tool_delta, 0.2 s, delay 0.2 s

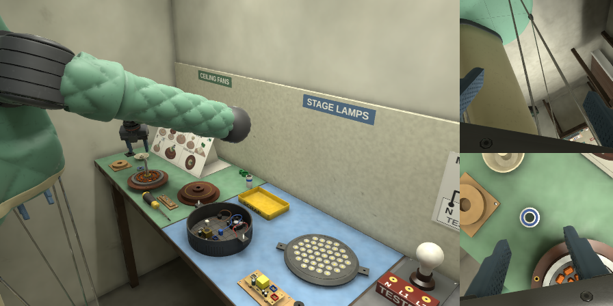R -412 561 1321, -1 94 34, 100 0 4, 59. L -746 687 1054, 48 74 -47, 86 -50 9, 110. Base. Camera 679, -1 41 91, 100 2 0

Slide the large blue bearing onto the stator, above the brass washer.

R503488566500501498500 L499500500500500500500 B500500500
